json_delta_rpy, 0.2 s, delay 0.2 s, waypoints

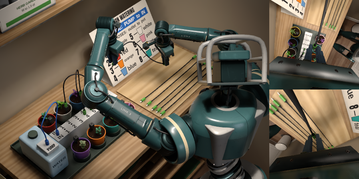R 550 -135 157, -1 -17 -99, 99 -13 1, 14. L 515 178 329, 5 -16 -99, -94 -34 1, 14. Base. Camera -688 862 1488, 60 -40 -69, -55 -84 1

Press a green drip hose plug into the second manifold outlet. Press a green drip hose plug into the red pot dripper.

{"right": {"position": {"x": -0.1, "y": 0.4, "z": 0.3}, "grip": 0.00}, "left": {"position": {"x": -0.6, "y": 0.5, "z": -0.6}, "rotation": {"roll": 0.2, "pitch": 0.1, "yaw": -0.1}, "grip": 0.00}, "base": {"forward": -18.8, "left": 62.7, "turn_left": 2.8}}
